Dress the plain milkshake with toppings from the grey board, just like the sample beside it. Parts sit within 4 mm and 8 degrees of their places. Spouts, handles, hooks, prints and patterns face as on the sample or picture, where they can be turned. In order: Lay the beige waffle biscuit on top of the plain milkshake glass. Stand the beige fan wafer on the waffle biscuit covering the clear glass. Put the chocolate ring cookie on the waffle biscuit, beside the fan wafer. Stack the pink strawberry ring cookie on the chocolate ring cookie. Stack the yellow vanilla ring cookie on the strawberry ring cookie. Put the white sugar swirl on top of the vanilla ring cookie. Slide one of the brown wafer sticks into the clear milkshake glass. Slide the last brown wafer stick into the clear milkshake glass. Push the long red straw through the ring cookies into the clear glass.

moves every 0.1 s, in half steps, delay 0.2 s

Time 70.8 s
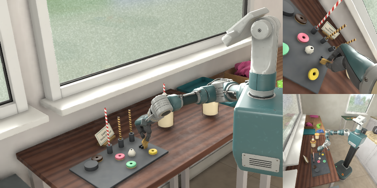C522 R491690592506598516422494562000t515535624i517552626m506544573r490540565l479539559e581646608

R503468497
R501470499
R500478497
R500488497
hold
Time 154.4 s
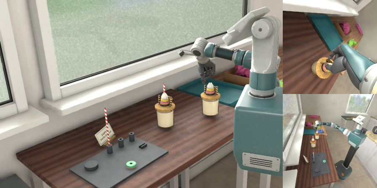C522 R571656676505599491538507592010t515529624i515563625m506544574r490541565l479539559e626619608

R409432431506466489500e461462508
R400444423506466489500
R396456419506464489500
R393466416506464489500
R391474417506464489500e436454503
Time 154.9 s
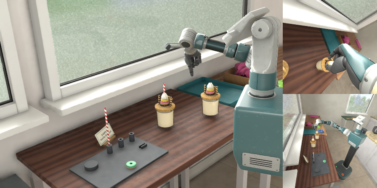C522 R551639661515599499514499599010t515529624i515564625m506543574r490541566l479539559e618612610

R393478416506464489500e431452500
R392482415505466490500e427454496
R393486413505466490500e421460493
R393490413505464490500e417462488
R393492413508464491500e413466484
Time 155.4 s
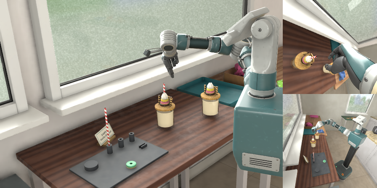C522 R523633641523597510482494598010t515529624i515564625m506543574r490541566l479539559e601600611

R395494412508464491500e411468478
R393500410505466490500e407474473
R395502412505468490500e407478468
R395508412506468492500e406484464
R397514412506470492500e406490458
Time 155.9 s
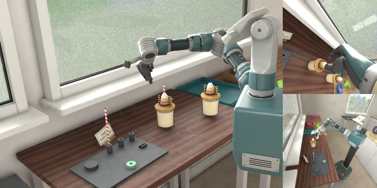C522 R496632620527593523452492588010t515529624i515564625m506543574r490541566l479539559e578591606

R397518412505472493500e404498452
R396522413505474493500e404506446
R397524418503476495500e407510441
R408526427503478495500e417514443
R423524438503482497500e431516447
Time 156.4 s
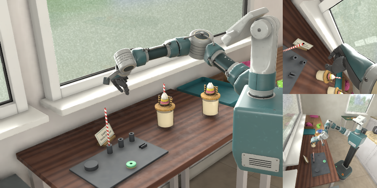C522 R469637599527590534432493573010t515529624i515564625m506543574r490541566l479539559e553588594

R445518453503488497500
R462510467501492499500
R476506479
R485502486501496501500
hold
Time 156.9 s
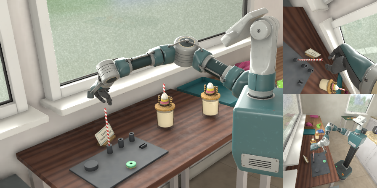C522 R452642587526588539423494564010t515529624i515564625m506543574r490541566l479539559e537591582

hold
hold
hold
hold
R500512497
R502524496
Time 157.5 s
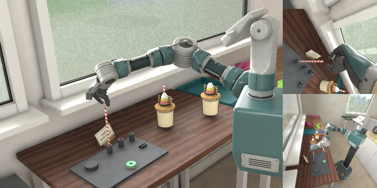C522 R451642586525588540422493563010t515529624i515564625m506543574r490541566l479539559e536592580

R502532496
R500528497t500503500i500498500
R500522497499500499500t500505500i500496500
R502516496t500505500i500496500
Rt500505500i500495500
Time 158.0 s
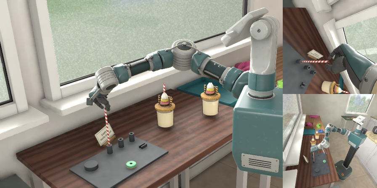C522 R451648586525588540422494563009t515530624i515563625m506543574r490541566l479539559e535595581

Rt500504500i500495500
Rt500504500i501495500
R500498497t500504500i501495500
Rt500501500i500497500
Rt500501499i500498499m500500499r500500499
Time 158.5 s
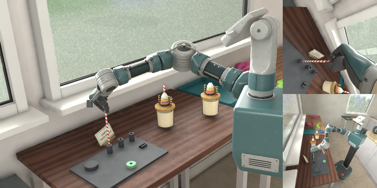C522 R451649585526588539422494563000t515536625i516557626m506543574r490541566l479539559e535596581

Rl500500499
R503498497i500499499m500500498r500500498
R503492497
R501482499
R500470497t500502500
R502460496
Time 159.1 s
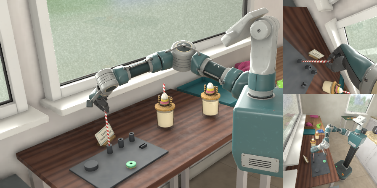C522 R451649585526588539422494563000t515536624i516556625m506543573r490540564l479539558e535596581

R502456496e502480493
R502456496e502476490
R500464497e500484492
R502476496
hold
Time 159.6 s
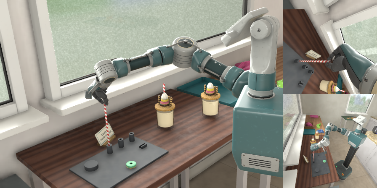C522 R451640586525588539422494563000t515536625i516556625m506543572r490540564l479539558e536591580

hold
hold
hold
hold
hold
